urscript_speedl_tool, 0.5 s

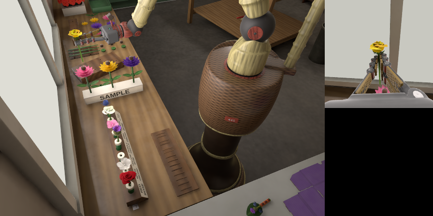R -380 543 919, -89 1 -46, -46 0 89, 5. Base. Camera 1772, 0 73 68, 100 0 0

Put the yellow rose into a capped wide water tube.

speedl(in_tool([0.054, -0.283, 0.009, 0.17, 0.00, 0.01]), a=5)
rq_move(243)
set_base([0.000, 0.000, 0.000])
